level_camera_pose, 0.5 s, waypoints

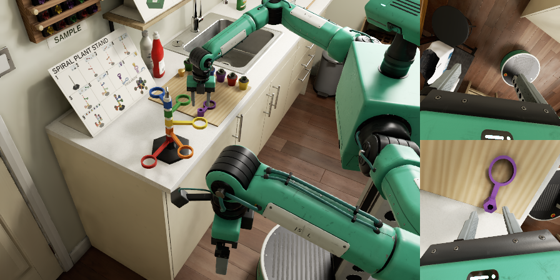R -15 906 1178, 0 100 0, 100 0 -1, 48. L 49 645 384, 0 100 0, 18 0 98, 110. Base. Camera 979, 2 69 73, 100 -3 0
R496727544500600500600500499048 L512661346500600500518500598110 B500500500

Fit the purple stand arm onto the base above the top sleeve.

R496737544
